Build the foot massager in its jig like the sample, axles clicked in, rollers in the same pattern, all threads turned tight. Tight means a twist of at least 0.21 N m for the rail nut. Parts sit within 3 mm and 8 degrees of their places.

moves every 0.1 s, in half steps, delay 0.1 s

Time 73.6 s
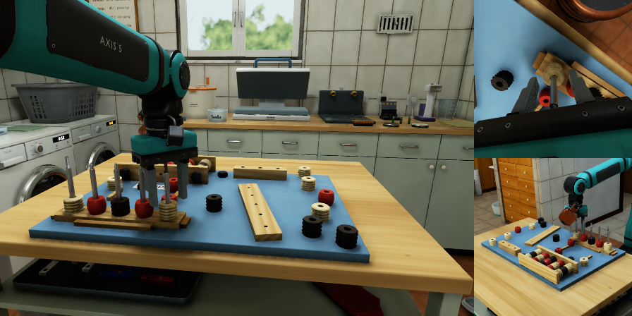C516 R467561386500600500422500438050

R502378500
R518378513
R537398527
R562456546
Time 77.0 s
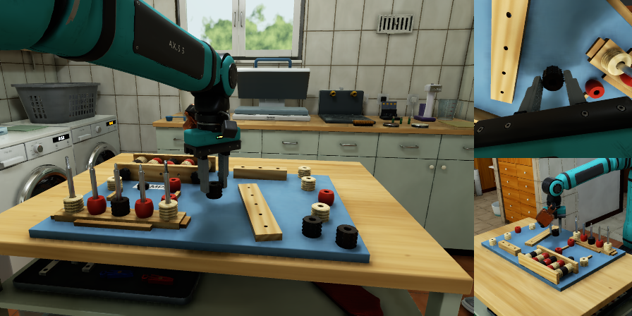C516 R488559402500600500422500438036

R428390489
R394418484
R375444482
R363462479
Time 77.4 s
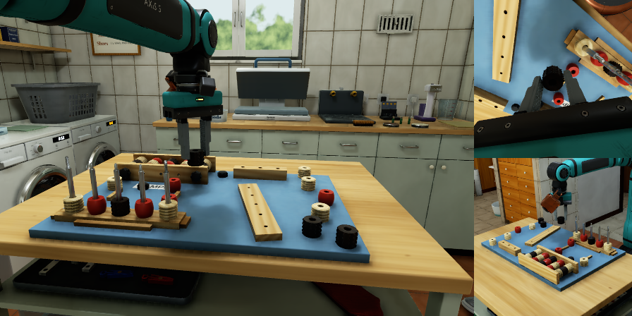C516 R474541400501600500422500438036

R359474479
R359478479
R357480479
R357478479
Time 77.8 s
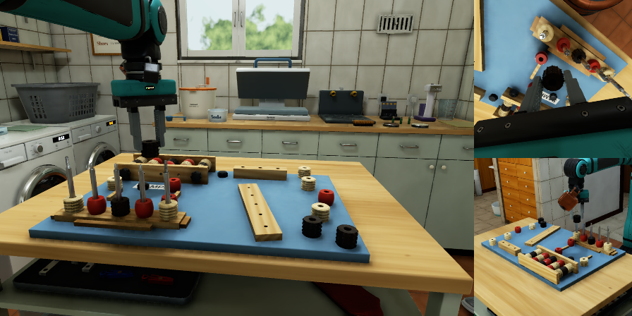C516 R453537397501600500422501438036

R357480479
R359480479
R365484479
R391494482
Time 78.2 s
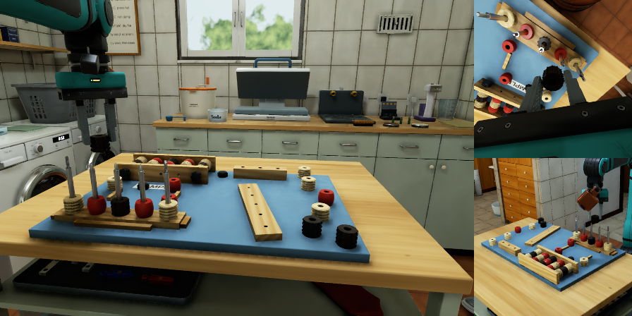C516 R430534394501600500422501438036

R420506487
R456508492
R480506495
hold
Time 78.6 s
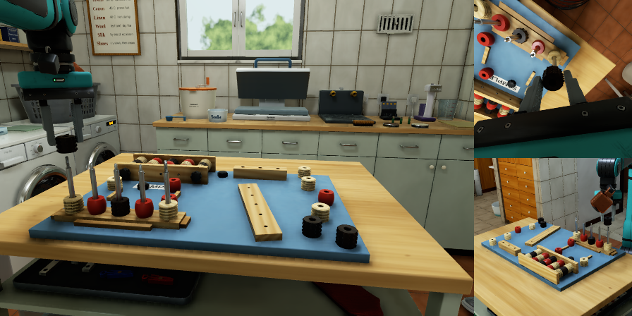C516 R417535392500600500422500438036

hold
hold
R502514498
R502530498
R502544498
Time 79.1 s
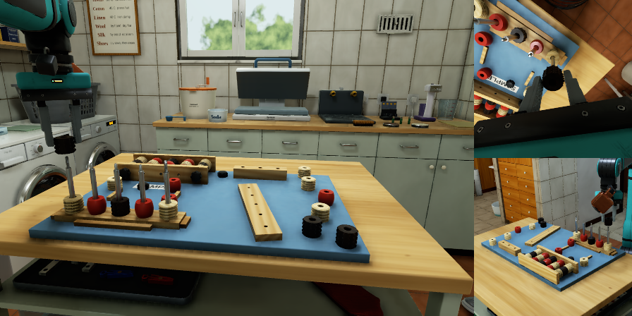C516 R417535392500600500422500438036

R500550500502500500500
R500566498
R500582498
R500588498
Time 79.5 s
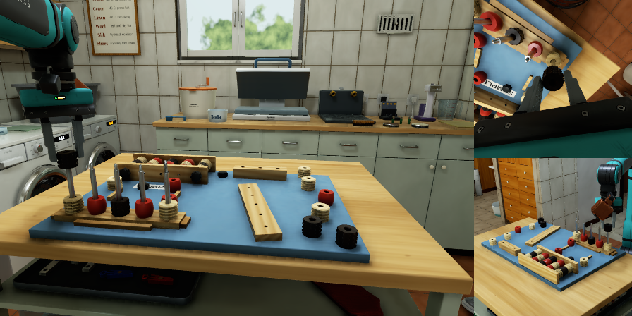C516 R417543393500600500422500438036

R500578498
R500552498
hold
hold
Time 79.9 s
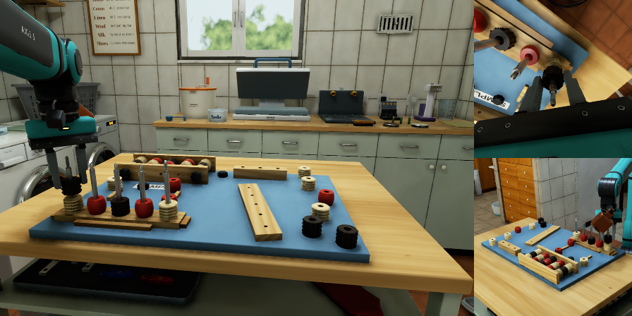C516 R417557393500600500422500438035

hold
hold
R502498498500500500515
hold
hold
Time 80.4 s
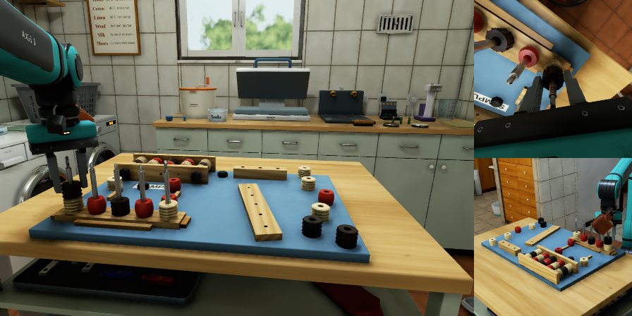C516 R417558392500600500422500438049

hold
R500492498
R500468498
R500436498
R500398500
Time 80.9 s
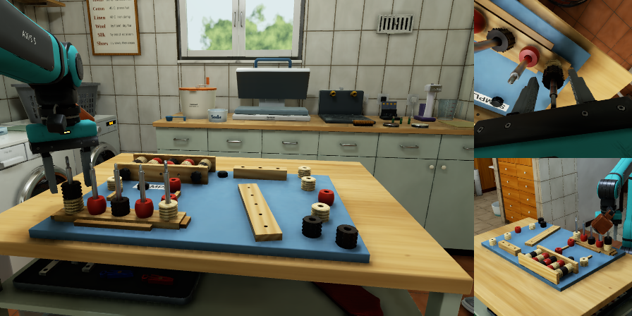C516 R417557392500600500422500438050

R502380508
R507404542
R511448580
R514508611
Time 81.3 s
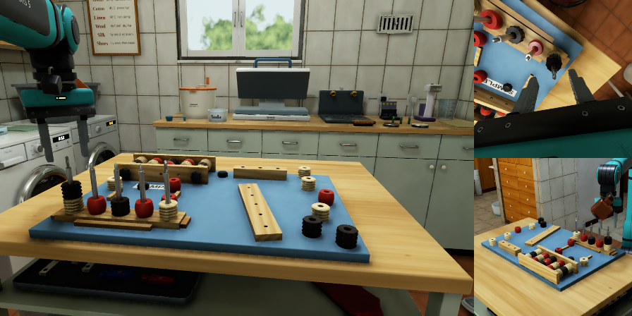C516 R418540394500600501422501438050

R516548621
R516572619
R516580615
R514582611
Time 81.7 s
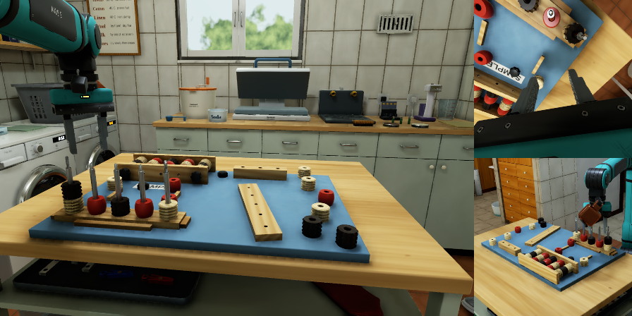C516 R420544413500600500422500438050

R513578599
R510566570
R507550540
R504528514
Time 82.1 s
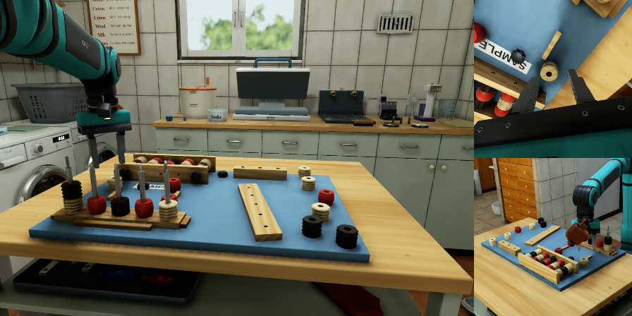C516 R422559431500600500422500438050

R502512502
hold
hold
hold
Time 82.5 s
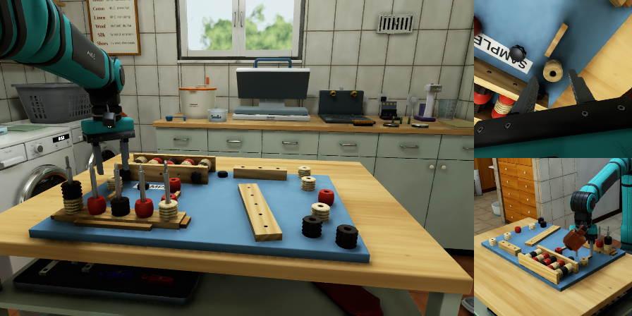C516 R422562432500600500422500438050

R500512498
R502528498
R502540498
R502540498
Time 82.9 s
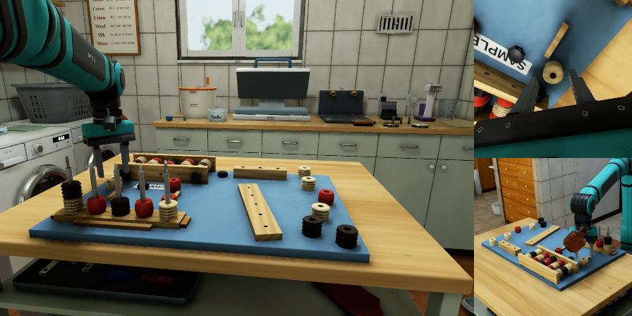C516 R422564432500600500422500438050

R500528498
hold
hold
hold
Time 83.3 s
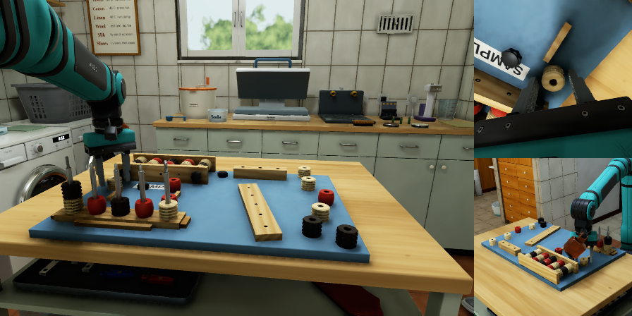C516 R422569432500600500422500438050

hold
R502498498500500502460
R502498498500500502460
R502498498500500500460
R500496498500500500490
R500482494500500500490
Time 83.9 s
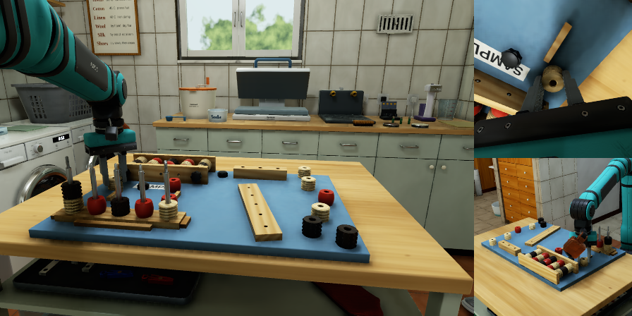C516 R422569432500600500422500438031

R502456486500500500490
R507428466
R512408438
R515402412
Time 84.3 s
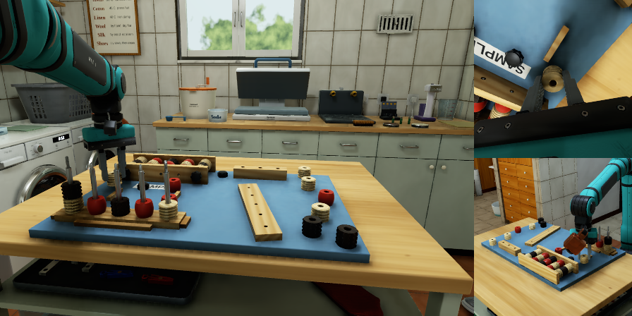C516 R423564430500600500422500438031

R520404395
R520408389
R522412385
R520416385
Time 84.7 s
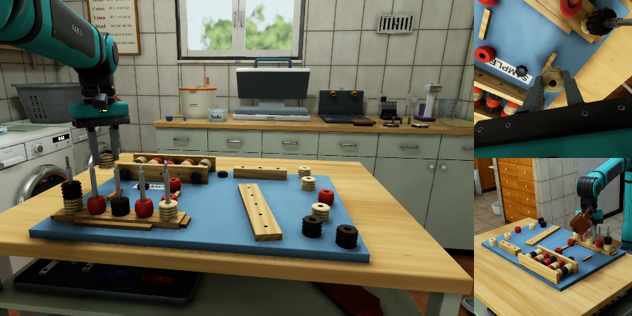C516 R425549415500600501422500438031

R520422383
R518446397
R515482420
R510508452
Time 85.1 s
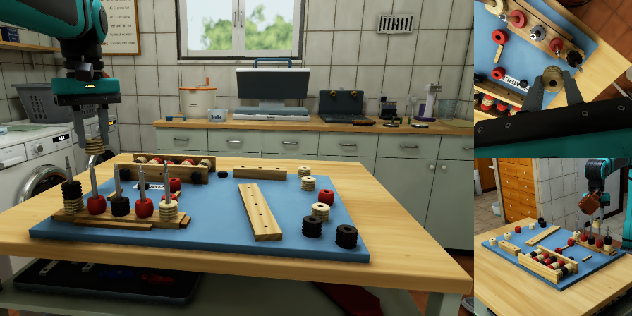C516 R428536397500600501422500438031

hold
R500506492
hold
hold
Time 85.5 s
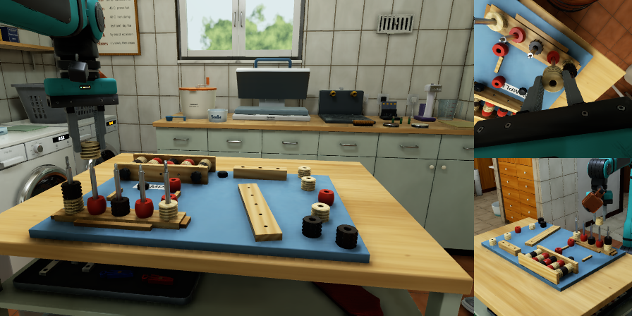C516 R430537391500600500422500438031

hold
R502510496
R502524496
R502538496
R502548496
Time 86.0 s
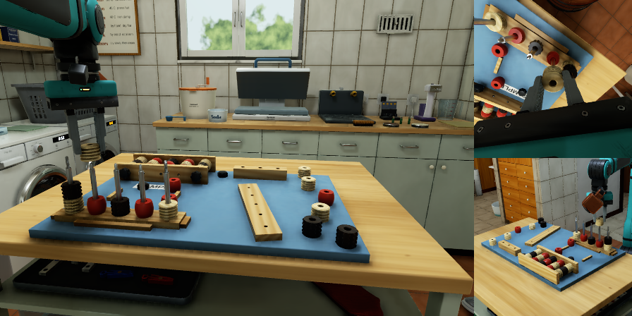C516 R430540391500600500422500438031

R500564498
R500578498
R500580498
R500568498
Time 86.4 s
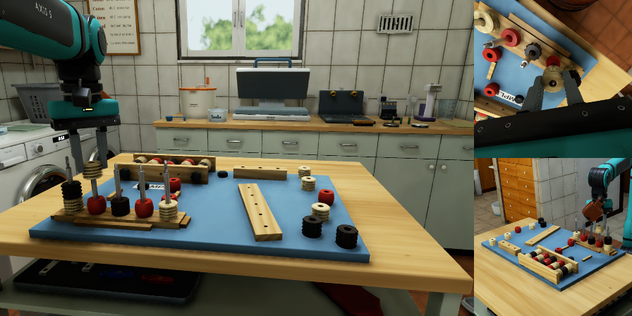C516 R430549391500600500422500438031

R500542498
hold
hold
hold
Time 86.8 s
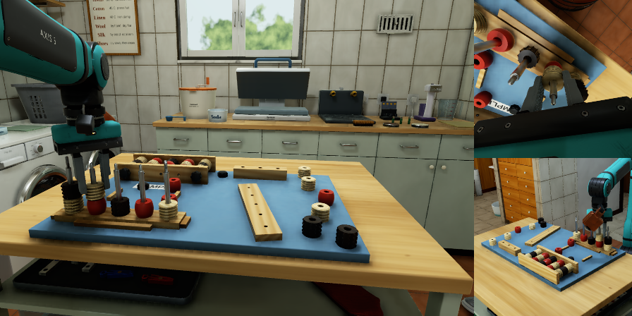C516 R430558391500600500422500438031

hold
R500498498500500500519
hold
hold
hold
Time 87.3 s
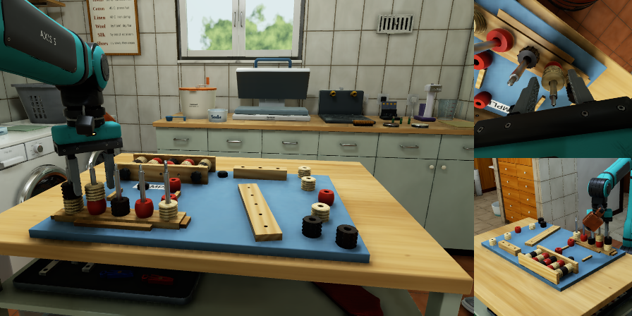C516 R430558391500600500422500438050

R500482498
R500454498
R506420500500502500500
R514392500500506500500
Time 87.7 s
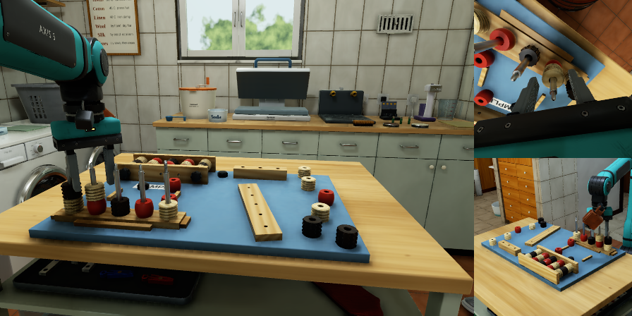C516 R430554391500600500422500438050

R538394509500510500500
R573420523500514500500
R605464534500516500500
R625504542500518500500
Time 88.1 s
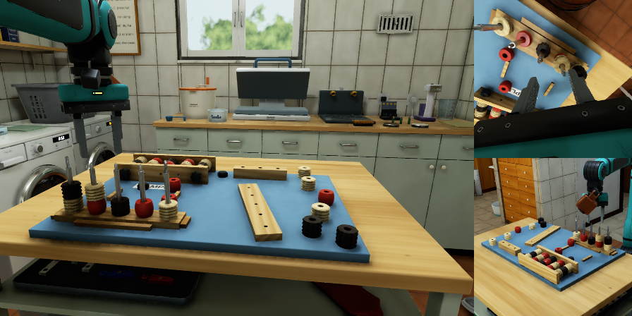C516 R437539393500600500418500442050

R625536540500518500500
R619560536500516498500
R599582530500514498500
R571598521500512498500
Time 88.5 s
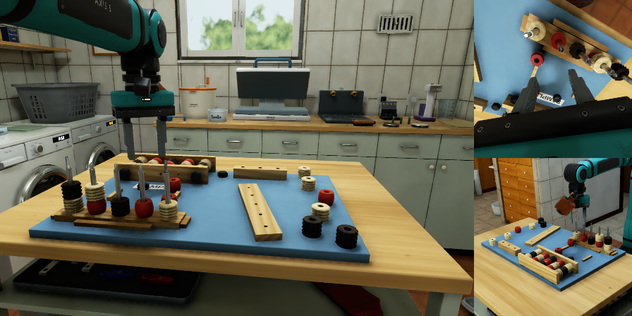C516 R458546400499600500413499451050

R542596511500510498500
R520578505
R506550500
hold
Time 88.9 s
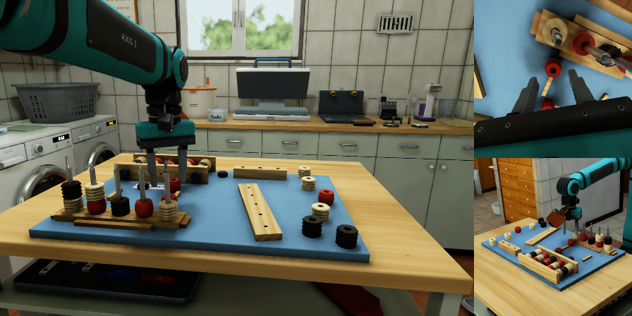C516 R464559402500600500411499455050

hold
R500500498502500500500
hold
hold
